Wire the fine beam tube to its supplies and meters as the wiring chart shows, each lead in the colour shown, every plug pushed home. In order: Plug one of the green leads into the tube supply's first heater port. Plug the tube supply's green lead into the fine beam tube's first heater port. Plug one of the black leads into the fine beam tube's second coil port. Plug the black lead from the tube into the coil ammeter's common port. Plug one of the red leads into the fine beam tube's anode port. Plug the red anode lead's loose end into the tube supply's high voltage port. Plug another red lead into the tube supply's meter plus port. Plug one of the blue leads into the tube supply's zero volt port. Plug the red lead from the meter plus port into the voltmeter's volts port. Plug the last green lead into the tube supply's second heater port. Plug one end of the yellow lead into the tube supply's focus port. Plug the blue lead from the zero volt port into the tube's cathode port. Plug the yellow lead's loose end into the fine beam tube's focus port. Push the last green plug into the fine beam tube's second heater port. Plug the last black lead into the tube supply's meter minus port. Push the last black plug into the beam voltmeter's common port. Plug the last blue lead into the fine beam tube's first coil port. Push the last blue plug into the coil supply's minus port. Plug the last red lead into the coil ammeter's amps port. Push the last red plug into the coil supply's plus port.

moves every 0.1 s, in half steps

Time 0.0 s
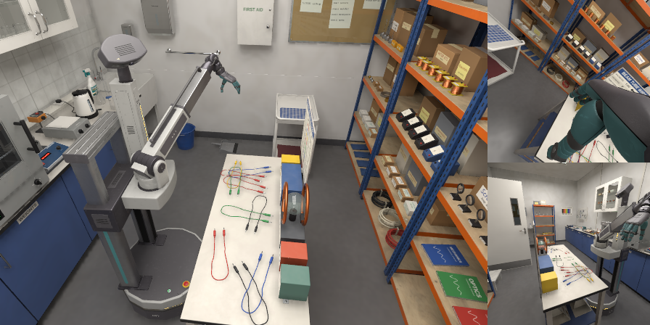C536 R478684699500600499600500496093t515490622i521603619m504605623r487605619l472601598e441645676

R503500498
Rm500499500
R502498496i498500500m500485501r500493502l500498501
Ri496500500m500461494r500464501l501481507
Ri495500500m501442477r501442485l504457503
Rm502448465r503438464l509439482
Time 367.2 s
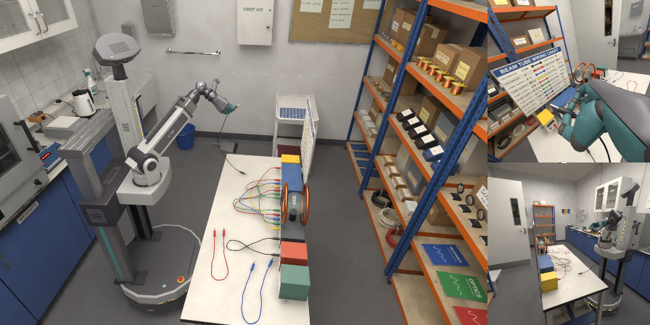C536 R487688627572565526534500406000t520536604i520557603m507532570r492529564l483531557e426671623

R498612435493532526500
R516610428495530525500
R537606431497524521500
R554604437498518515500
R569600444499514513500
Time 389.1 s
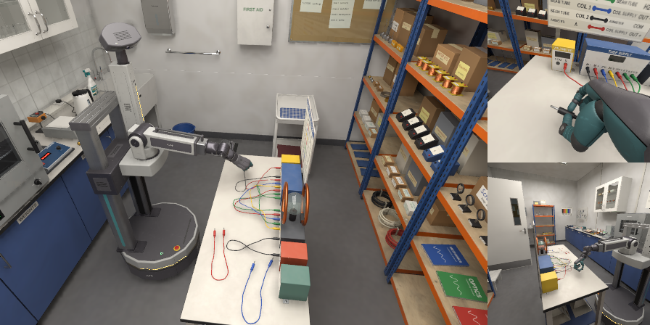C536 R506777615515588545592504462000t519537604i520557603m507533570r492528565l483531557e447732604

R531464511500562500500t501509494i501492495r500501498
R535470513499562498500
R539480515497562499500
R542490521497562499500
R545498521497562499500
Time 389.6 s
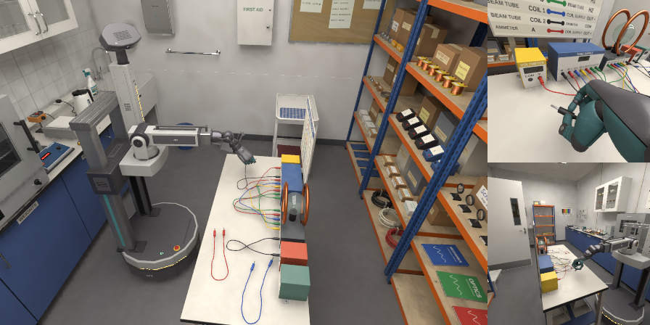C536 R516770618537588528556503417000t519537604i519557603m507533570r492529564l483531557e454726625

R546506523497564499500
R547510524497564499500
R557516525497560499500
R573526522497554499500
R579538515498542501500
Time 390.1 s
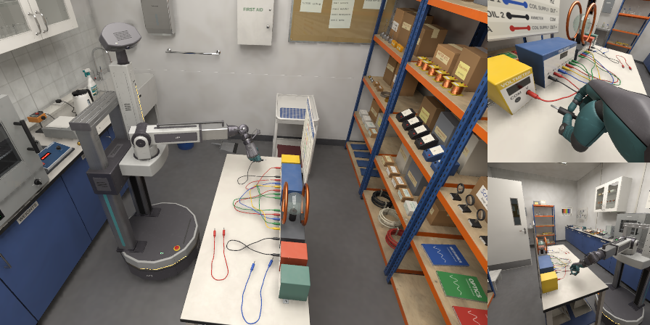C536 R531774624547588502503501400000t519537604i519557603m507533570r492529564l483531557e479730646

R572548508498526501500
R554544503498512501500
R537530498500504500500
R521516496
Rt502506496i501495498l501500500
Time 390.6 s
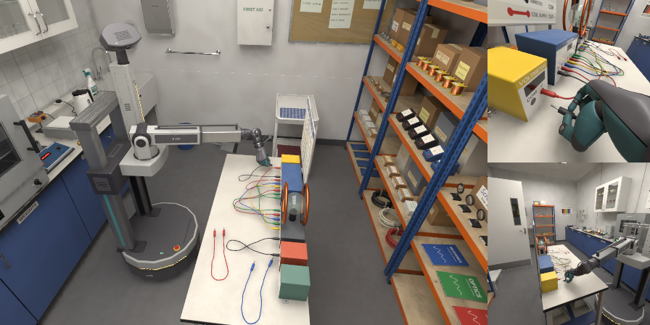C536 R544783625547588495489500401000t519537604i519557603m507533570r492529564l483531557e496738650

Rt501503497i500498499
Rm500500501l501500501
hold
Rr499500499
hold
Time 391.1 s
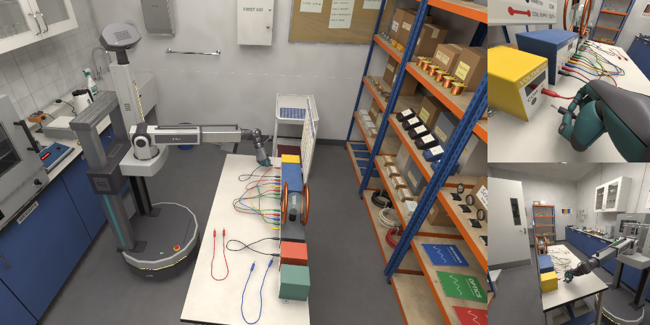C536 R544784625547588495490500401000t520537604i519558603m507533570r492529564l483531556e496738650

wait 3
R501498497
hold
R501500497
hold
hold
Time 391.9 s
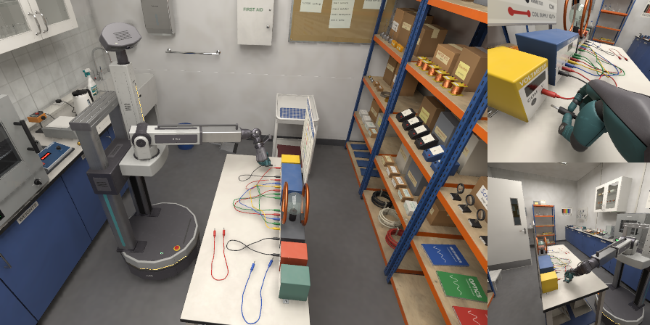C536 R544784625547588495490500401000t520537604i519558603m507533571r492529564l483531557e496738650

R498516504503500501500
R497532507504500500500t500502499m500500502r500501500l501500502
R499534506504500500500m500500503r500501501l501500503
R498528501504500500500m500500503l501500504
R500514500t499501498i500498499m500500503r499500501
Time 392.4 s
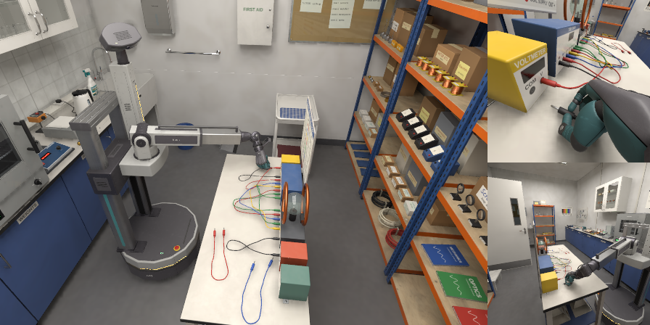C536 R543791626547588498490504401000t519537604i519557603m507532573r492530566l483531559e496743650

Rr499500501l500500503
Rm499501503l500500503
R499500498t500501499r500500501
Ri500499499
Ri500499500m501500499l501500500
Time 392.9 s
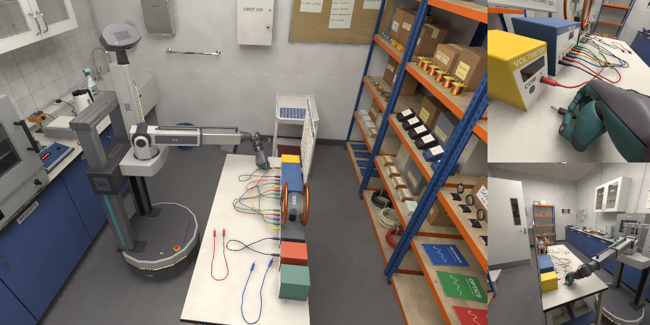C536 R543791626547588498490504401000t519537604i519558603m506533576r492530569l483530561e495743650

R501502497t500499500i500501500m501499498r500500499l500500499
hold
Rt500498500i500501500
Rt500498500i500502500
Rt500496500i499503501
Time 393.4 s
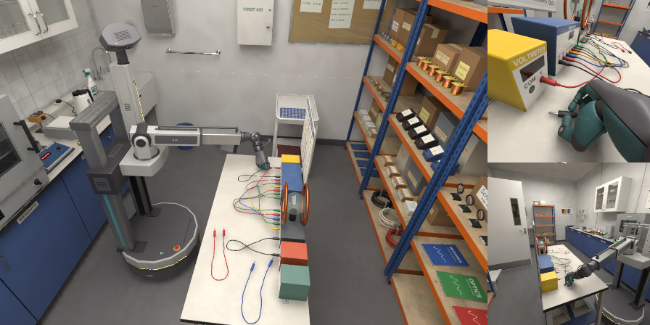C536 R543791626547588498490504401000t519535604i519560603m507532574r492530568l482530560e495744650

Rt500495500i499506501m500501503r500500503l500500502
Rt499496500m499502505l500501506
Rm499501506r499502505l500501505
Rm499501503r499502505
R502500499m500501503r500501503l500501502
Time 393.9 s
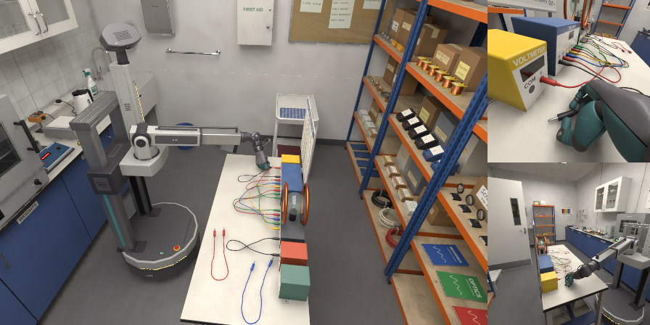C536 R543791626547588498490504401005t518530604i518565604m506534580r491531574l482531565e495744650

R502502499m500501503r500501503l500501502
R502504499m500501503r500500503l500501505
R499506498m500501503
R499512498m500501503
R501518497m500501503
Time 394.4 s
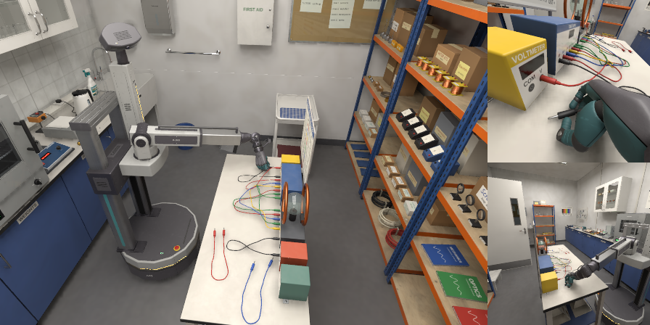C536 R543792626547588498490503401005t518530603i519564603m507535584r491531578l482532570e495745650

R502516499i500500502m500501503
Rt499502500i499500502
Rt500505499i500497501m500499498r500499497l501500498
Rt500508498i500495499m500498496r500499496l502499496
Rt500510497i501492498r500499496
